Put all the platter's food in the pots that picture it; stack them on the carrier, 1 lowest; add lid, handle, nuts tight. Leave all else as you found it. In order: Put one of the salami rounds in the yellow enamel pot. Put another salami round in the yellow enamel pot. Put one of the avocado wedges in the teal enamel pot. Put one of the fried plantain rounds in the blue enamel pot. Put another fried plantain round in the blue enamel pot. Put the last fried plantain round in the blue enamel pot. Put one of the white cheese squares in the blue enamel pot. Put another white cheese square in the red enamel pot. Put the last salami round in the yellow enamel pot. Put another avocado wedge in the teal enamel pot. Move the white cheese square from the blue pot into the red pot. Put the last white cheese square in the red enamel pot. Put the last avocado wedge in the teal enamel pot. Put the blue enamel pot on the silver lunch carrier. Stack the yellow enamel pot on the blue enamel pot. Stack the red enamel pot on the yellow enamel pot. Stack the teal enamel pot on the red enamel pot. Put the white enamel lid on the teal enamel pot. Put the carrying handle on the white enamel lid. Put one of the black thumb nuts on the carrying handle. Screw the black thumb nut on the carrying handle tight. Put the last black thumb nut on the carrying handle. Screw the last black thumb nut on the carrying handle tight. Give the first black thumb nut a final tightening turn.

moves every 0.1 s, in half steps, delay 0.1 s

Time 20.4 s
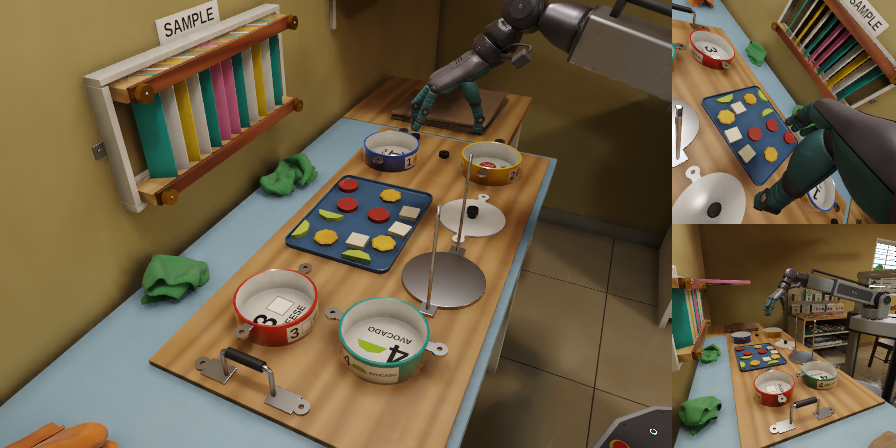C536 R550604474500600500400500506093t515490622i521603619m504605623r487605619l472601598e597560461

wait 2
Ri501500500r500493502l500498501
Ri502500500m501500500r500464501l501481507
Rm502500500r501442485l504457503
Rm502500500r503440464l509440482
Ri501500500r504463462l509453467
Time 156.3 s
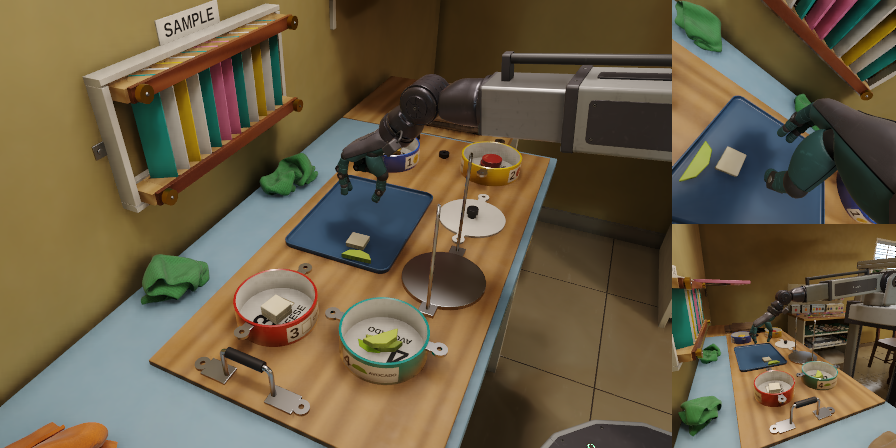C536 R509632460500600500415500553048t515516622i524579623m507580623r492531578l482532570e556579435

B515531501
B519540501
B523547501
B526553500
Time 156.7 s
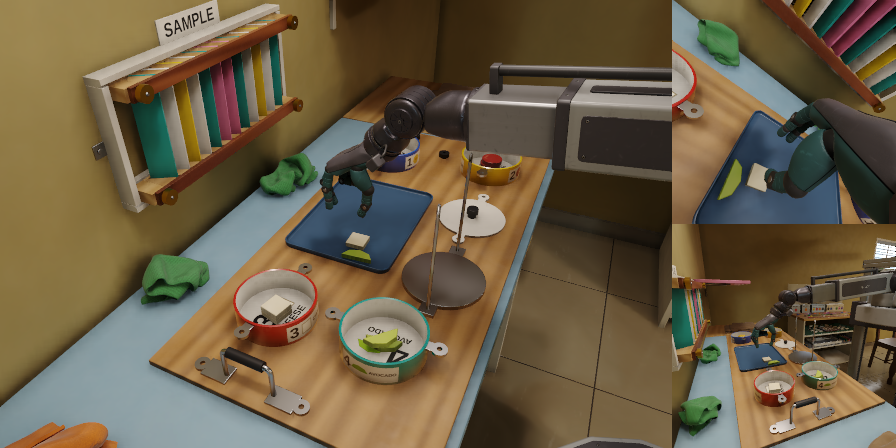C536 R500632444500600500415500553048t515516622i524579623m507580623r492531578l482532570e546579419

B527557501
B528559501
B529559501
B528557501
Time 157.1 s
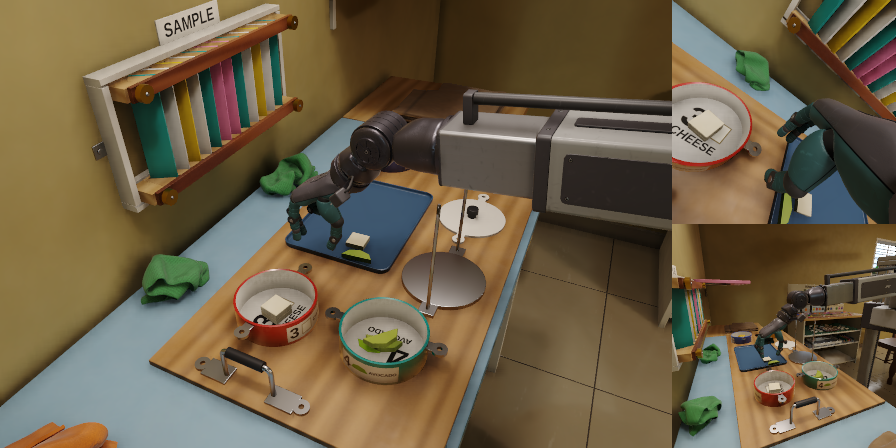C536 R486632419500600500415500553048t515516622i524579623m507580623r492531578l482532570e532579395

B526553501
B523547500
B520539500
B515531500
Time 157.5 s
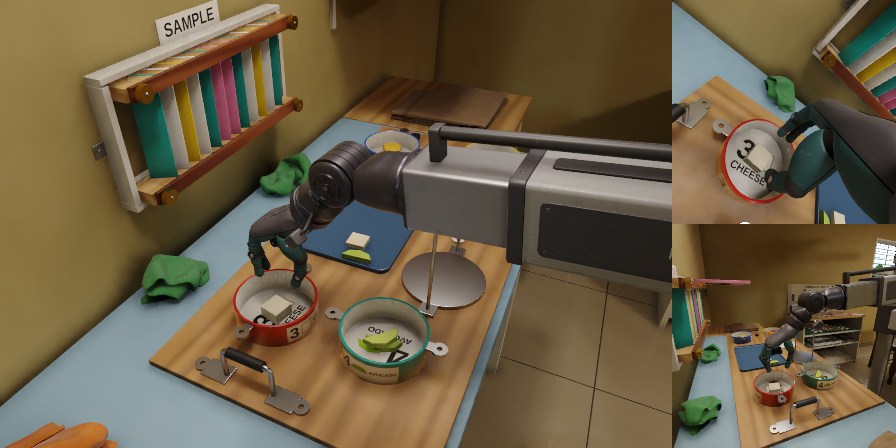C536 R474632398500600500415500552048t515516622i524579623m507580623r492531578l482532570e521579375

B510521501
B505510500
hold
hold
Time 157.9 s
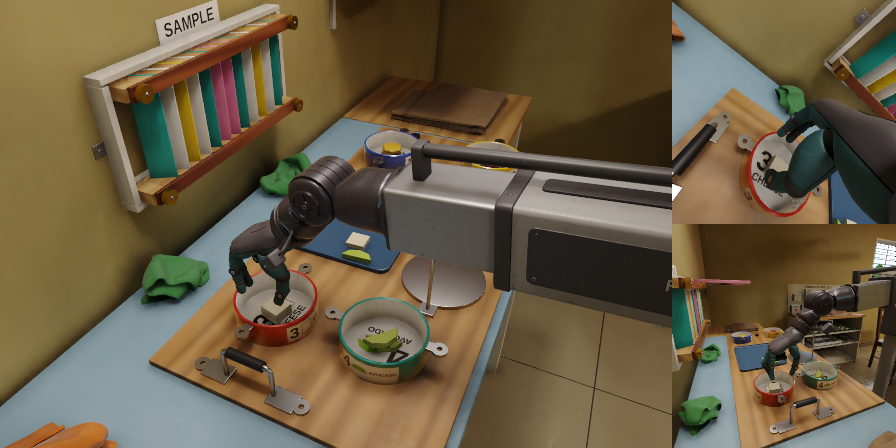C536 R471632393500600500415500552048t515516622i524579623m507580623r492531578l482532570e518579369

R500500500
hold
hold
hold
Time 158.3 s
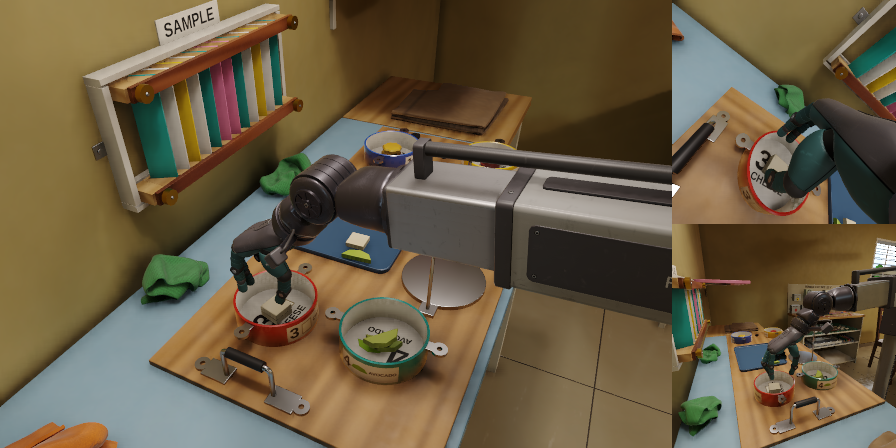C536 R471632393500600500415500552048t515516622i524579623m507580623r492531578l482532570e518579369

R514494525500498500500
R532488552
R547486573500496500500
R554488583500494500500
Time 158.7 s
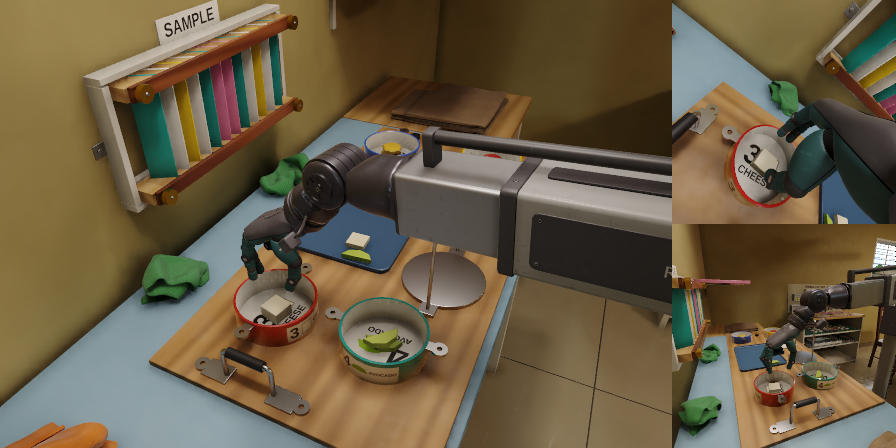C536 R476630401500600500414500551048t515516622i524579623m507580623r492531578l482532570e521577374

R556490589500494500500
R555494590500494500500
R556500592502494499500
R556506589502496499500
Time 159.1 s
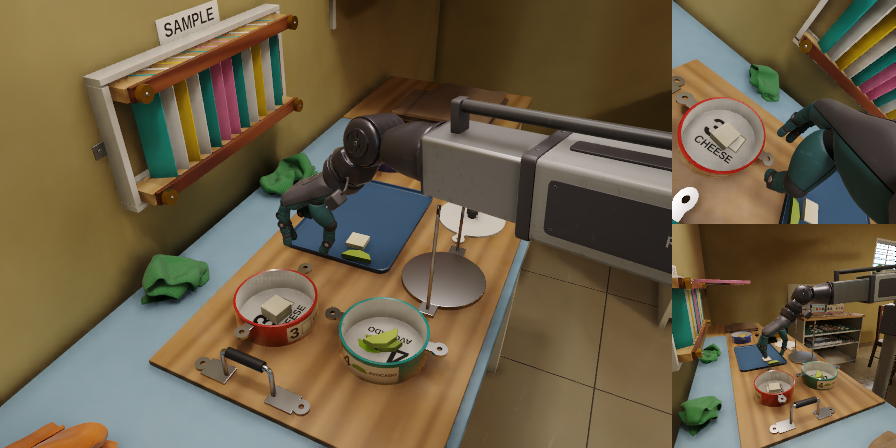C536 R490628423500600500411500547048t515516622i524579623m507580623r492531578l482532570e533576395

R556516586500496500500
R555526585500494500500
R552540582502494499500
R547550576502496499500
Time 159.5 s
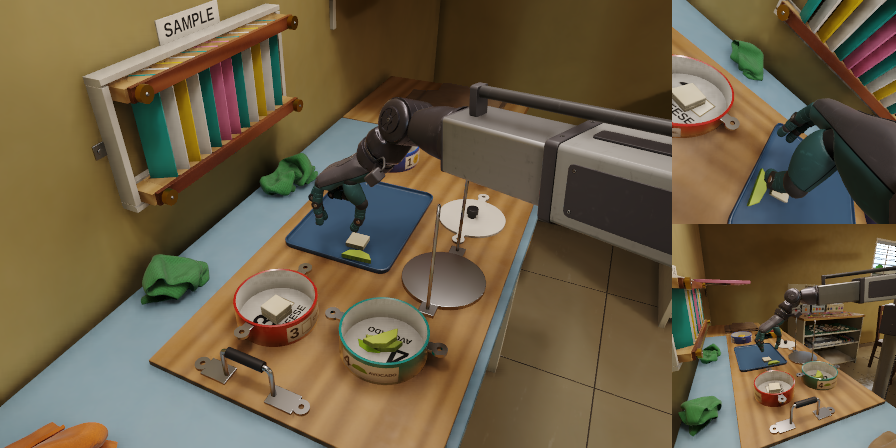C536 R502634441499600500410500543048t515516622i524579623m507580623r492531578l482532570e543581413

R537548561502496499500
R527540543
R514522522
R504508507
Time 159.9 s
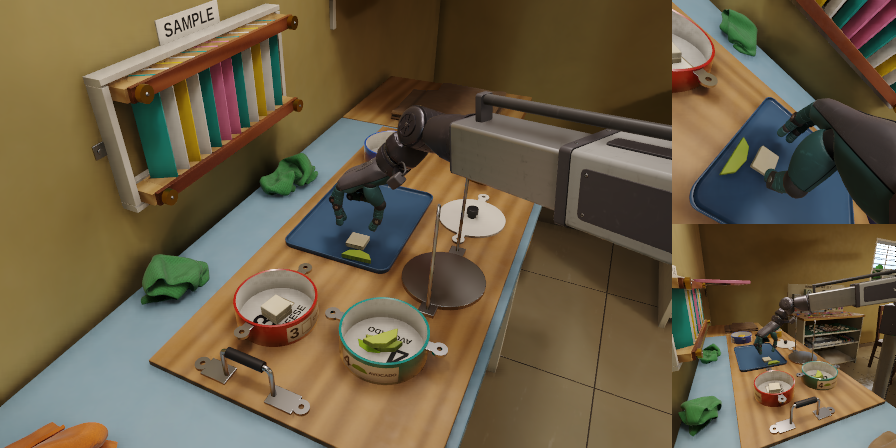C536 R508642451500600500409500541048t515516622i524579623m507580623r492531578l482532570e548588422

hold
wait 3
R497500497
hold
hold
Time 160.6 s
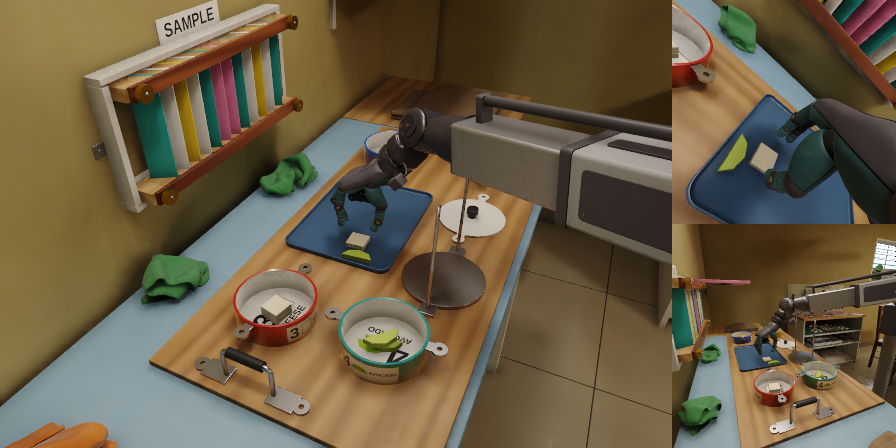C536 R508642451500600500409500541048t515516622i524579623m507580623r492531578l482532570e548588422

hold
R496518498499498498500
R496536498
R497536500500498500500
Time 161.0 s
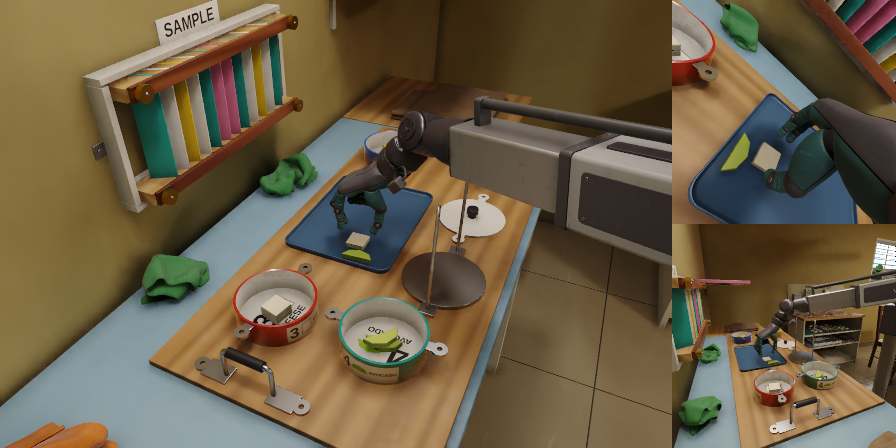C536 R508646451500600500409501540048t515516622i524579623m507580623r492531578l482532570e547591423

R499528498
R499522498
R499518498
hold
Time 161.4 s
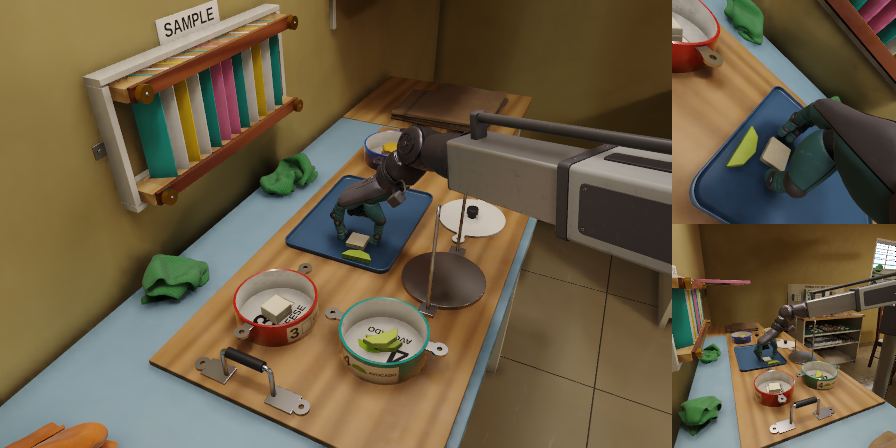C536 R508651451500600500408500540048t515516622i524579623m507580623r492531578l482532570e548596423

hold
Rt500503500i500499500m500498500
Rt500507500i500496500m500495500
Rt500506500
R497502500t500504500i500495500m500495500
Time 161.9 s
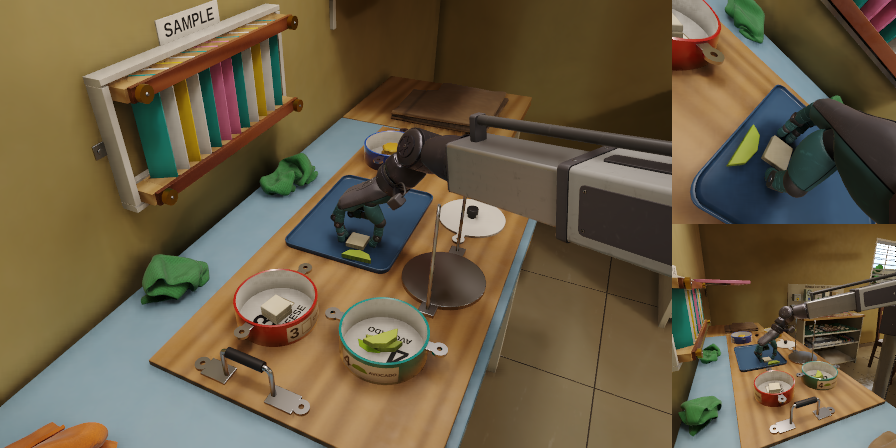C536 R508652451500600500408500540041t515520622i524577623m507577623r492531578l482532570e548596423

Rt500504500i500493500m500495500
Ri500493500m500495500
Rt500505500i499493500m500495500
Rt500502499i499497500m500499500
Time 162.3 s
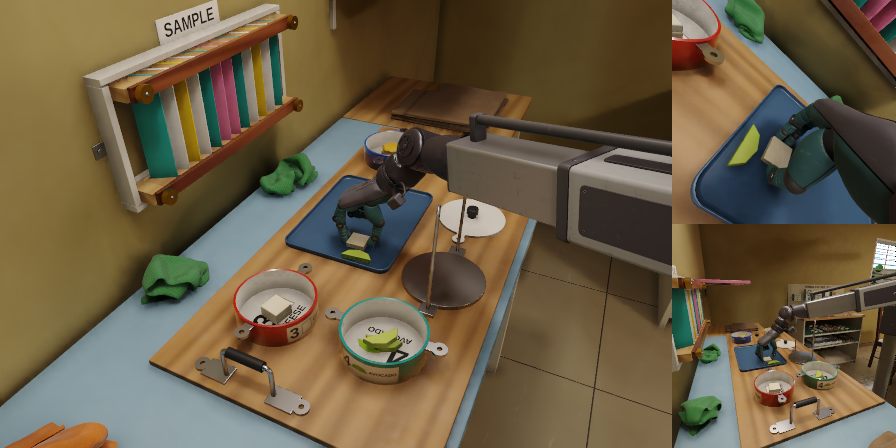C536 R508652451500600500408500540034t515522623i524571623m507571623r492531578l482532570e548596423

Rt501507498i499496499m499498499r500500498l500500499
Rt501510497i499495499m499497499r500499496l501499496
hold
Ri500494499m500496499r500499496l502499496
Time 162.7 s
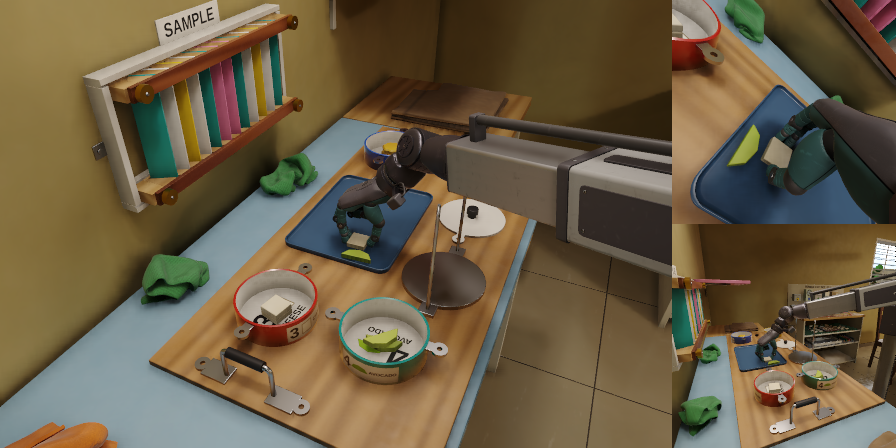C536 R508652451500600500408500540033t515522622i524570623m506570623r492531577l482532568e548596423

Rr500499496l501500496
Rr500499496l501499496
Rr500499496l501499496
R499496498m500497499r500499496l501500497
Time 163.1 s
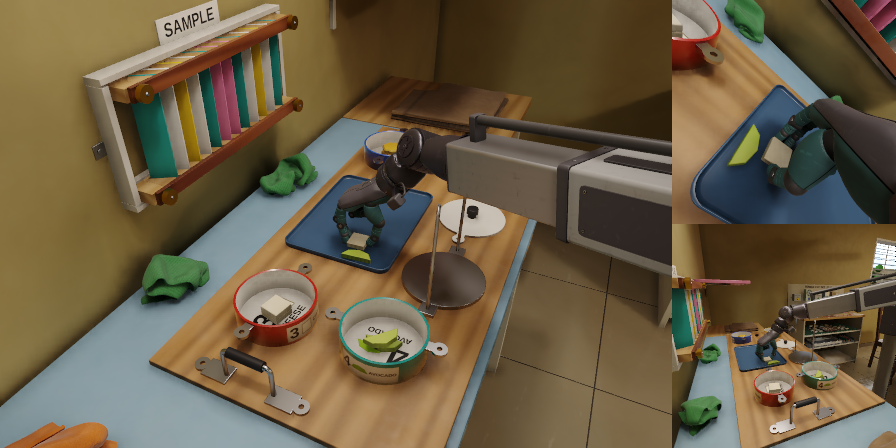C536 R508652451500600500408500540032t515523622i524569623m506570623r492529571l483530562e548596423

R496474495r500499496
R491450489
R477438470r500500497l500500499
R460436448
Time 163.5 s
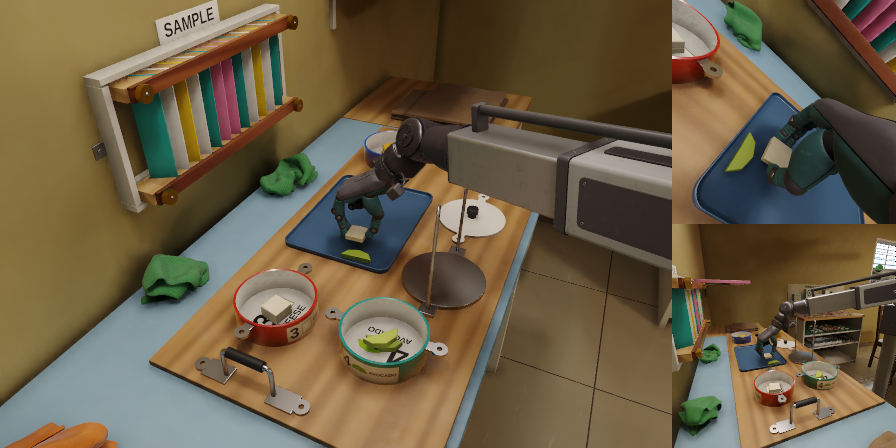C536 R506643448500600500408500540032t515523622i524569623m506570623r492529568l484531559e546588420

R449444433
R444458427
R440476422r500500497
R439490418
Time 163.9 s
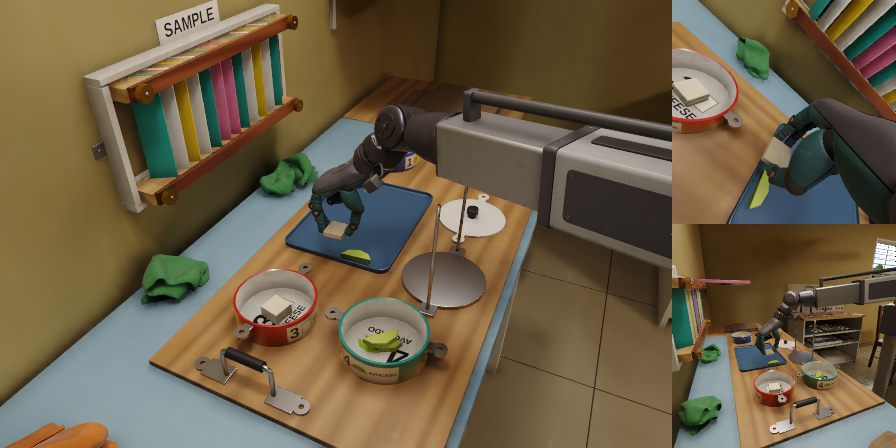C536 R495634432500600500408500540032t515523622i524569623m506570623r492529567l483531558e537580406

R439498418
R439504418
R438510416
R440514419
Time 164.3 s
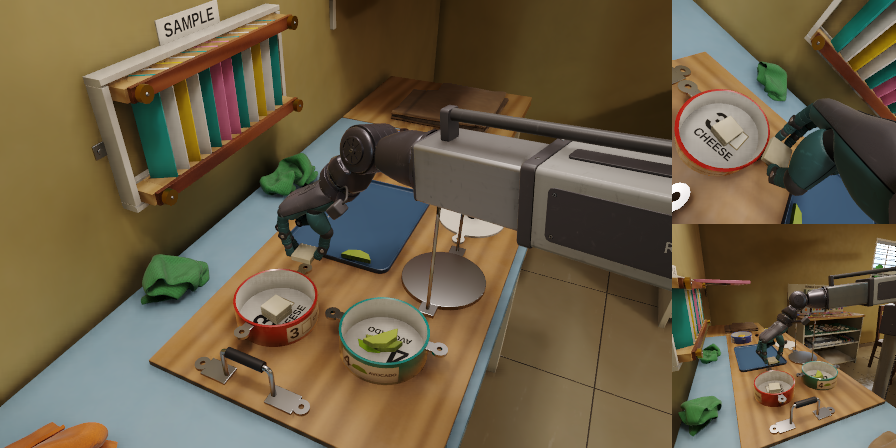C536 R482634414500600500408500540032t515523622i524569623m506570623r492529566l483531558e527581390

R451516434
R462514451
R479508473
R492502491
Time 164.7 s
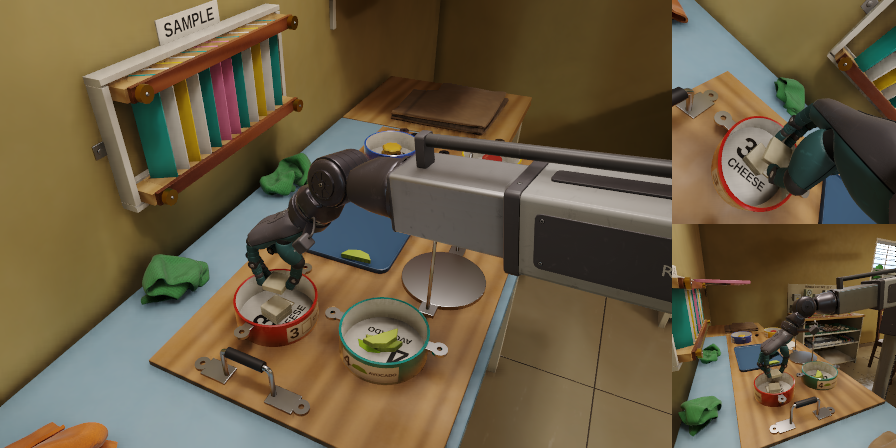C536 R474637403500600500408500540032t515523622i524569623m506570623r492529566l483531558e520583381

hold
hold
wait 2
R500500503
hold
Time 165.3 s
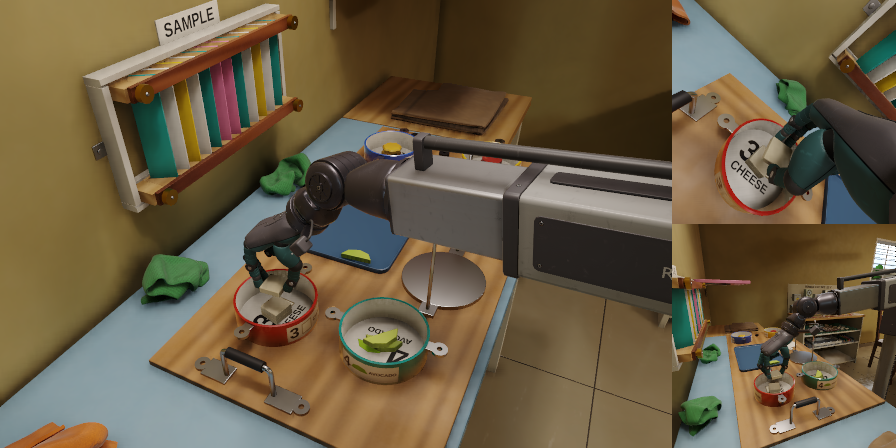C536 R474637404500600500408500540032t515523622i524569623m506570623r492529566l483531558e520583381

hold
hold
R497518500
R497534500
R497534500
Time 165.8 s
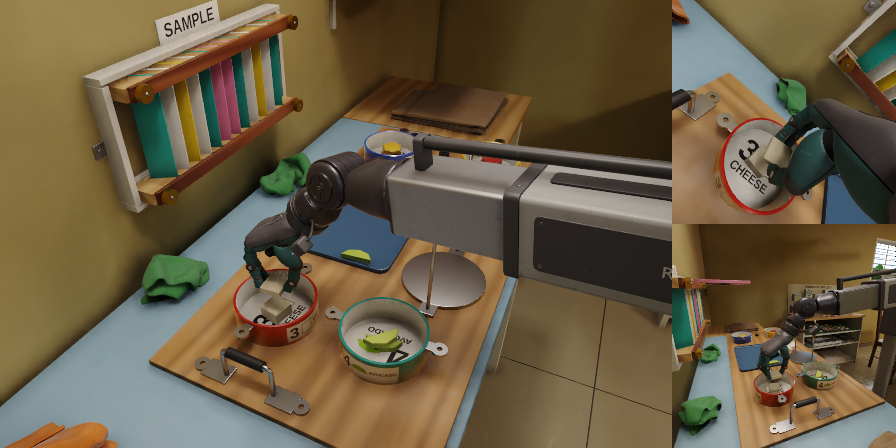C536 R473639404500600500408500540032t515523622i524569623m506570623r492529566l483531558e520586381

R500528500
R500522500
R500518500t500506499i499495499
R499512498t500502500i500498500m500499500r500500499
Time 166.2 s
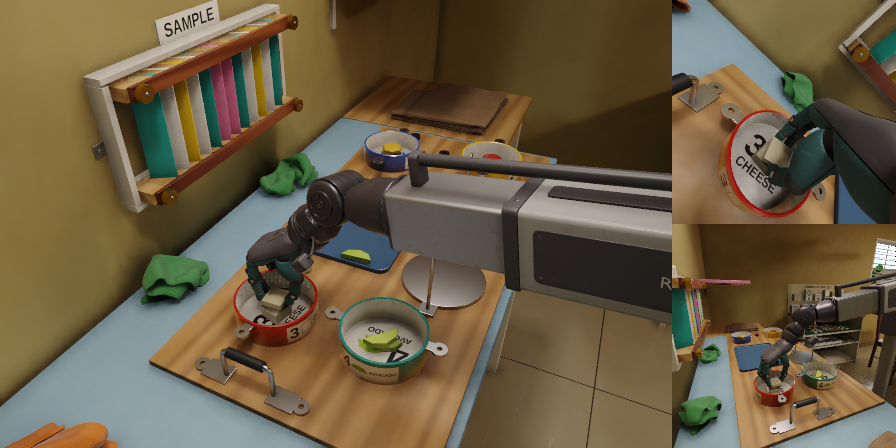C536 R474645404500600500408500540032t515523622i524569623m506570623r492529566l483531558e520590382

Rt500499500i500501500m500501500r500501500l501500500
Rr499500500l500500499
Ri500501500m500501500r500500499l499500500
Rt500499500i500501500m500501500l500500501
R498500501t500497500i500503500m500503500l500500501
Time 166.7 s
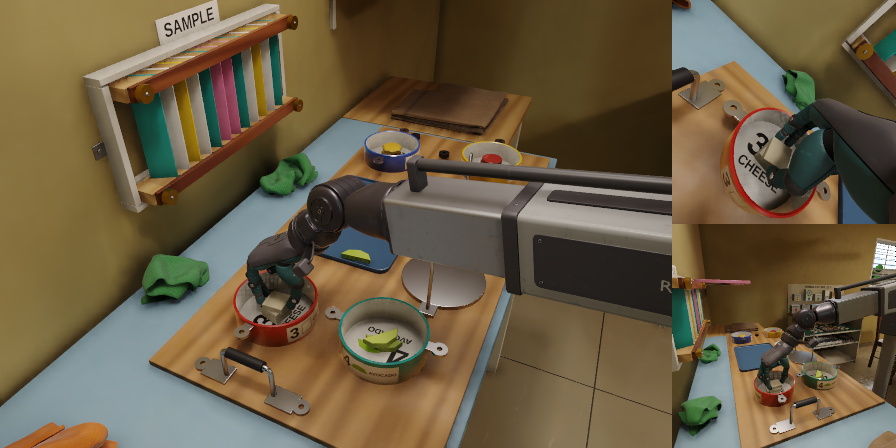C536 R474646404500600500408500540035t514521622i524571623m506572623r492529566l483531558e520591381

hold
Rt500499500i500503500r500500503l500500502
Rt501501500i500502500m500501500r500500505l500500505
Rr499499506l500499507
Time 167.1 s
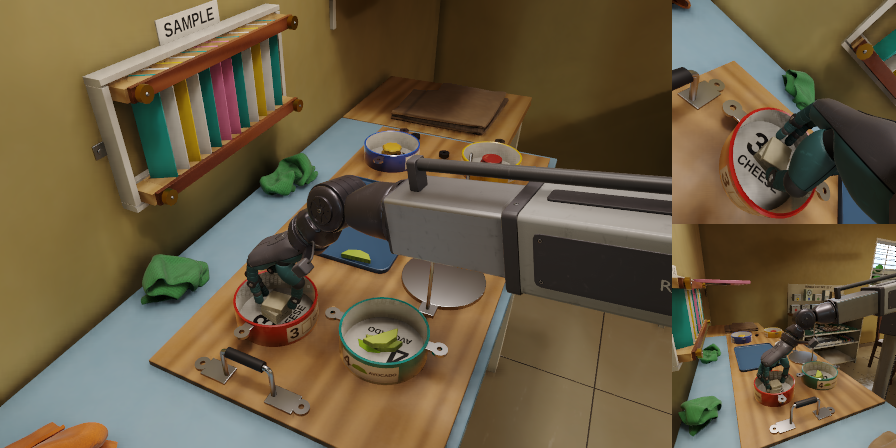C536 R474646404500600500408500540041t514519622i524574623m506574623r492529568l483531559e520591382

Rr499502508l500501509
Ri499500500
Rr500502504l500502504
Rr500501502l500501502
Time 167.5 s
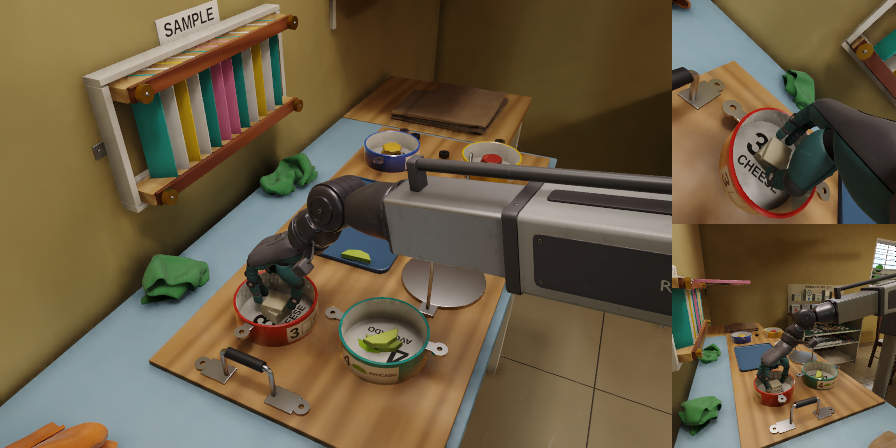C536 R474646404500600500408500540040t515520622i524575623m506575623r492531577l482531568e520591382

R500496500500502500500t500502500i500496500m500498500l500501502
R503476503500504500500t500505500i500495500m500495500l500501502
R507458508500508500500t500505499m500498499r500500499l500500501
R514468517500518500500t500501500m500499500r499500500l500500501
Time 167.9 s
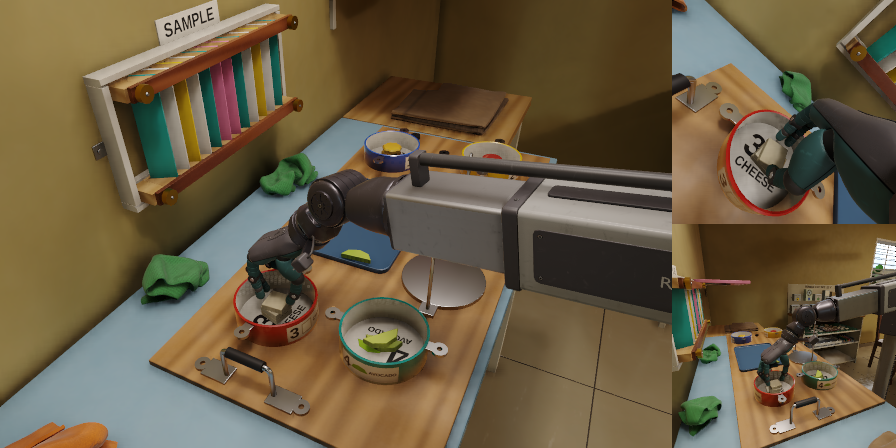C536 R474641405500600500410500543032t515523622i524571623m506571623r492531578l482532570e521587381

R521488524500530500500
R525500529500536500500t500503500i500497500m500497500r500500499l501500500
R526502530500538500500t500501500i500500499m500499500r500500499l500500501
R528504532502538499500t500501500i500501500m500499500
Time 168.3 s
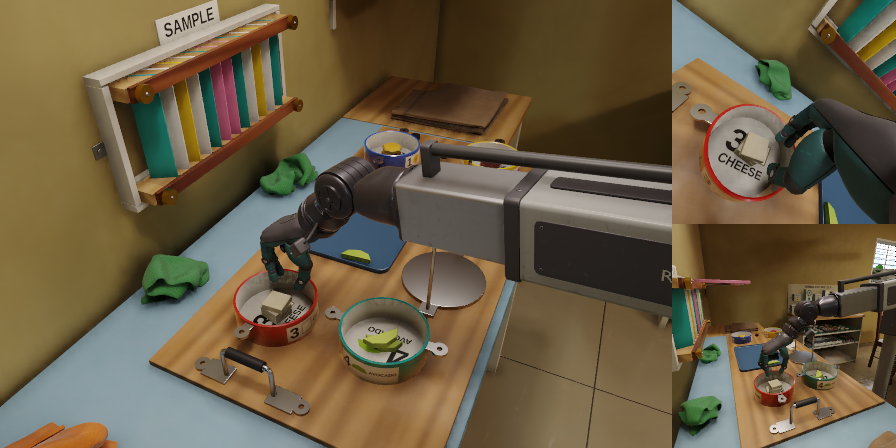C536 R480640410499600499423500564029t515525622i523569623m506570623r491531578l482532570e523585381

R529504530502538499500
R529502530502538499500
R528502532502538499500l501501500
R526502530502538499500
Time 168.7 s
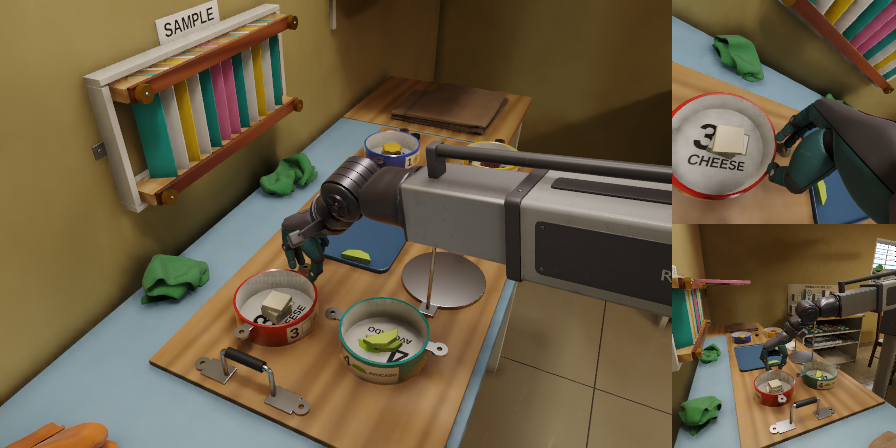C536 R486640417500600500444500583030t515525622i524571623m506570623r491531578l481532571e524586381

R526502530500538500500
R529504530499538498500
R529504530500536497500
R528502532502536499500
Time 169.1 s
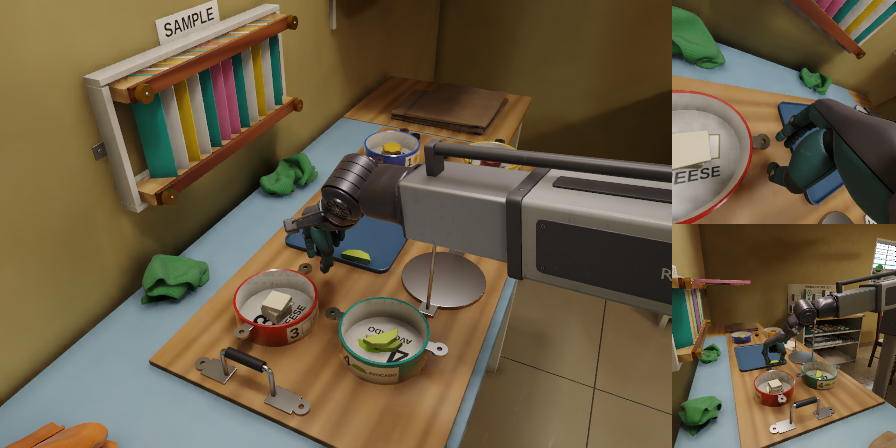C536 R493641424500600499470501595030t515525622i524571623m506570623r491531578l482532570e524586384

R528502532502538499500
R528502532502538499500
R526502530500538500500
R526504530500538500500
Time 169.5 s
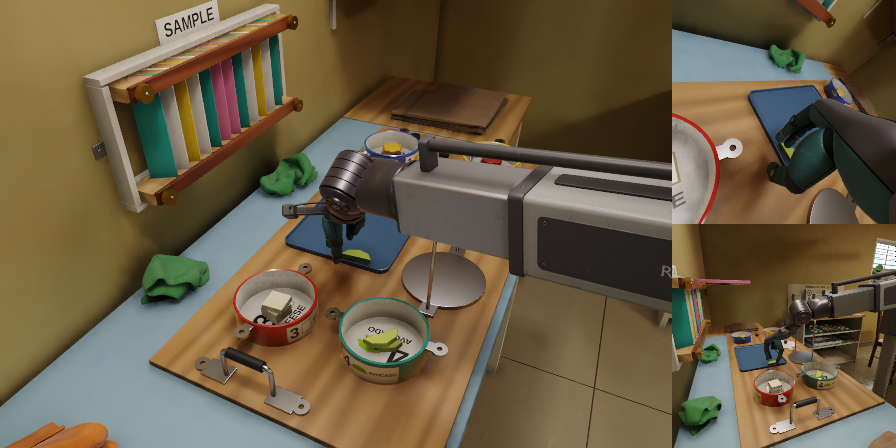C536 R499641431499600500498500600030t515525622i524571623m506570623r491531578l482532570e523587388

R526504530500536497500
R529502530500536497500
R528502529500536500500
R522502526500532500500
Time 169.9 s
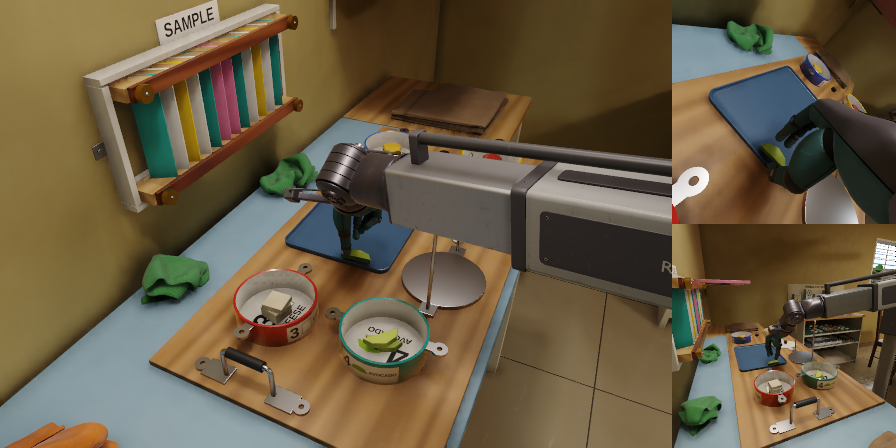C536 R506642438499600500525501597030t515525622i524571623m506570623r491531578l482532570e521587394

R517502520500524497500
R509502511500512497500
R503500503500504500500
hold
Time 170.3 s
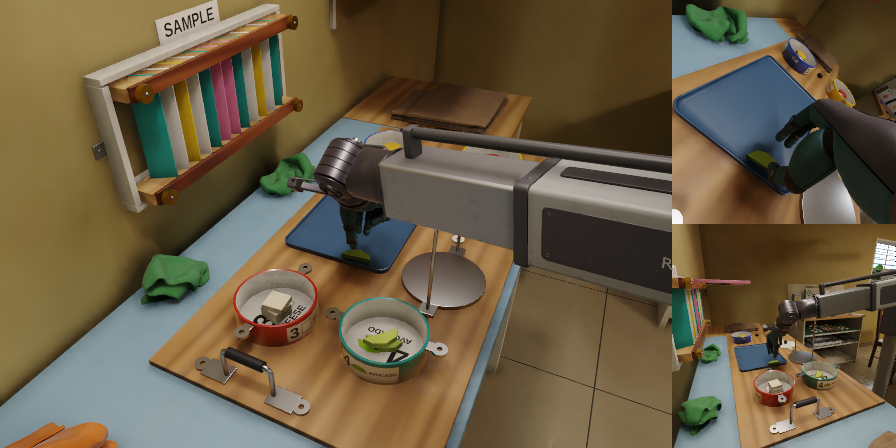C536 R508642440500600500536501593030t515525622i524571623m506570623r491531578l482532570e520588397

R497500500
hold
hold
R499516498
R497530500502498499500
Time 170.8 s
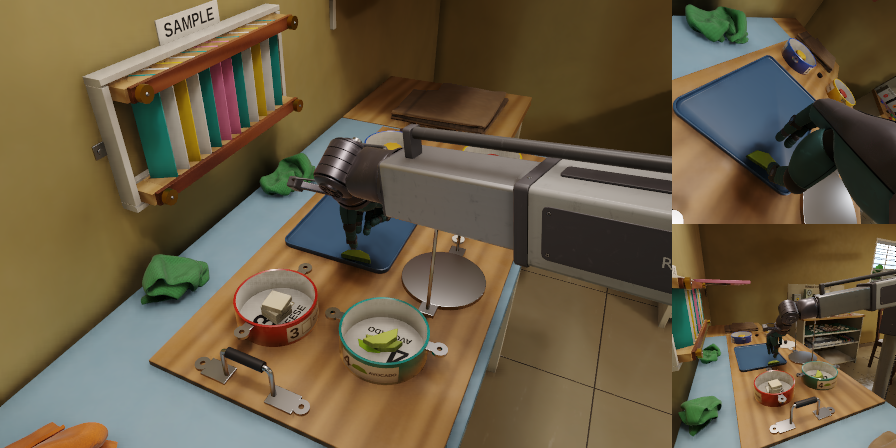C536 R508644440500600500536501593030t515525622i524571623m506570623r491531578l482532570e520589397

R497528500
R497520500
R499518498
R499516498
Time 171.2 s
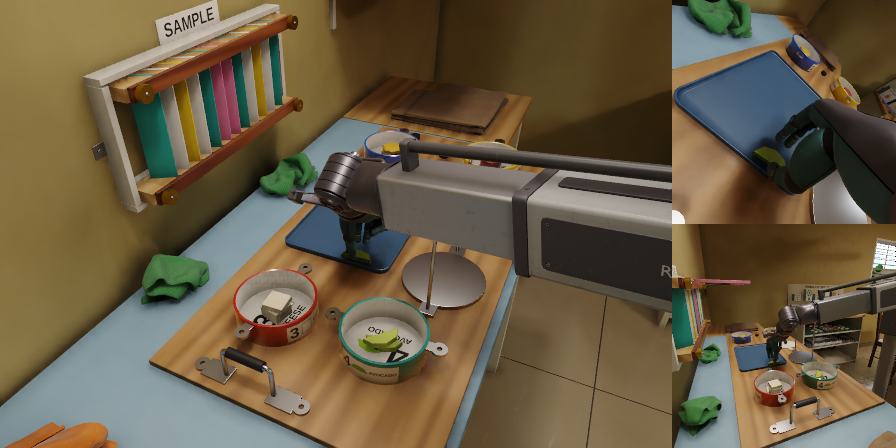C536 R508649440500600500535500593030t515525622i524571623m506570623r491531578l482532570e519593397

hold
R498502501
R501502507
R503502513
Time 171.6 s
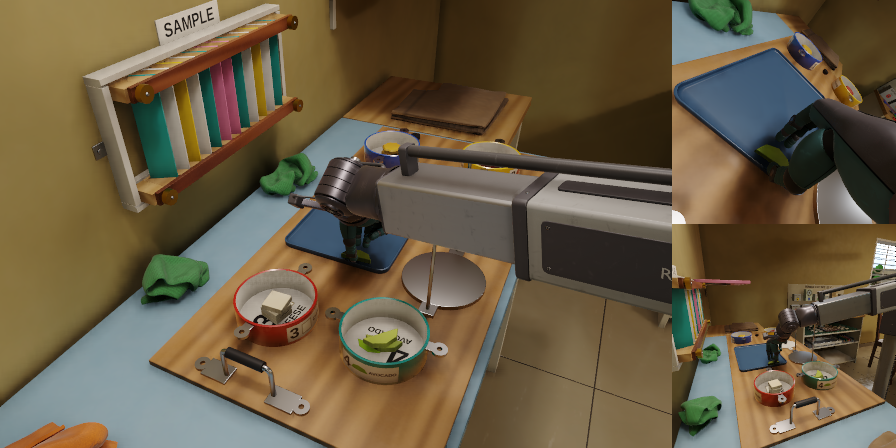C536 R508650441500600500535500594031t515524622i524571623m506570623r491531578l482532570e520594397

R506502516t500501500
R506500516
hold
R500496503
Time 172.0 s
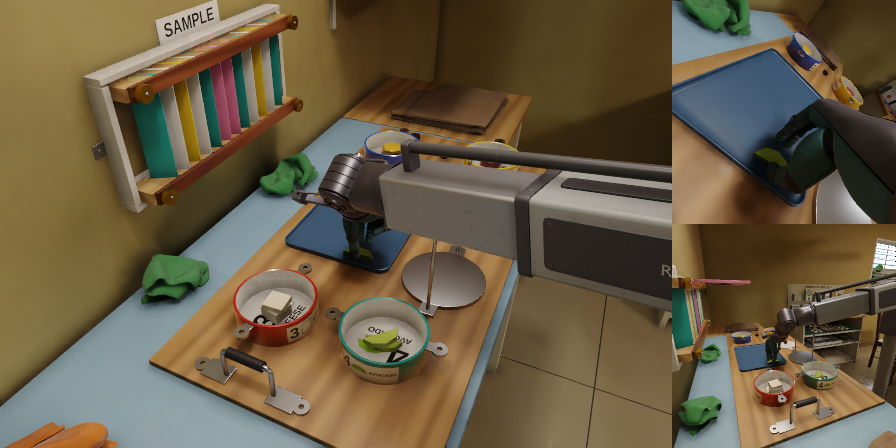C536 R509650444500600500535500593030t515525622i524571623m506570623r491531578l482532570e521594400

R497486500
R497474500
R497466500
R500466500
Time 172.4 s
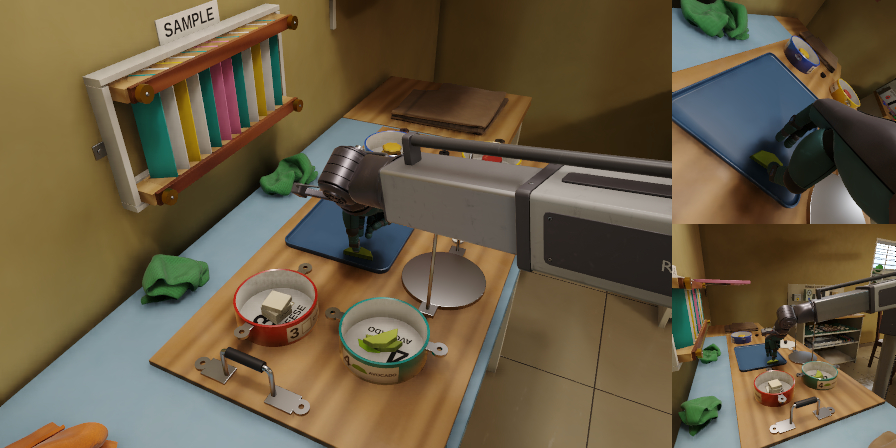C536 R509646444500600500535500593030t515525622i524571623m506570623r491531578l482532570e521592400

R500478500
hold
hold
hold
hold
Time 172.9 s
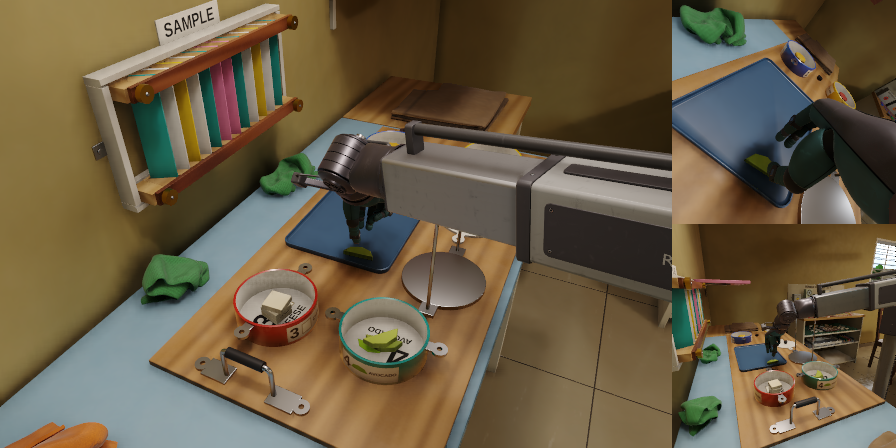C536 R509642444500600500535500594030t515525622i524571623m506570623r491531578l482532570e521588400

R496518495t500498500i500501500m500502500
R495536491
R495538491i500501500
R498530494
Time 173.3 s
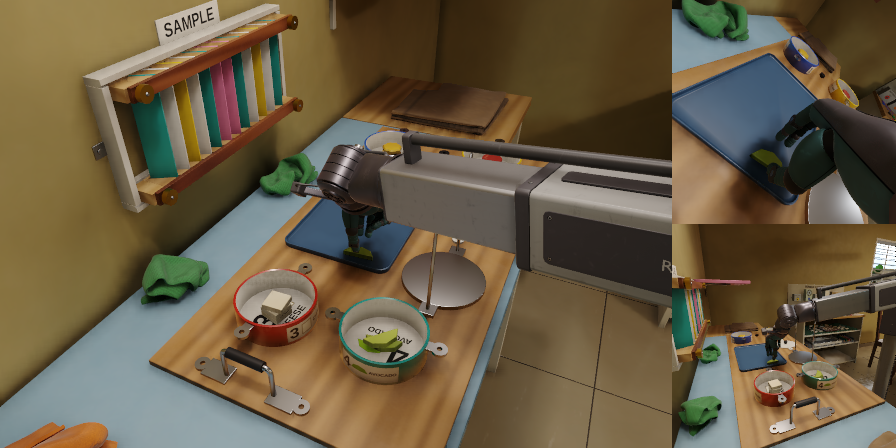C536 R509648443500600500535500594033t515523622i524571623m506572623r491531578l482532570e520593399

R499522496
R499518498
hold
hold
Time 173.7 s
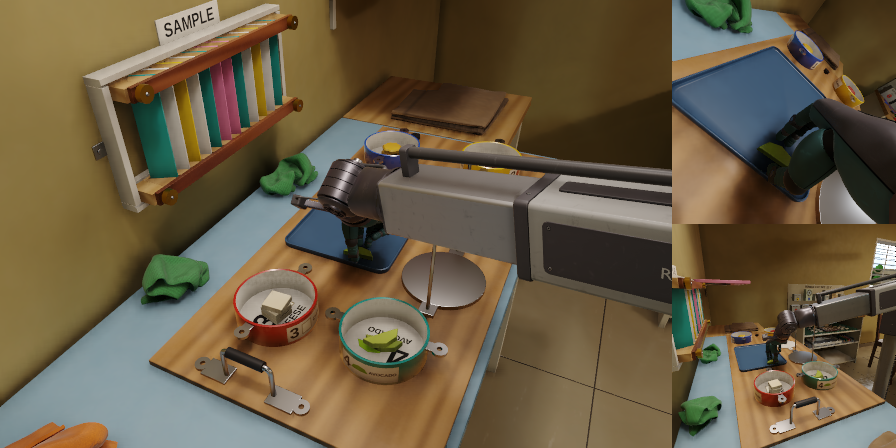C536 R509652442500600500535500593033t515523622i524572623m506572623r491531578l482532570e520596399

Rt500502500i500496500m500499500
Rt500505500i500493500m500495500
Ri500492500
Rt500504500i500492499m500495500
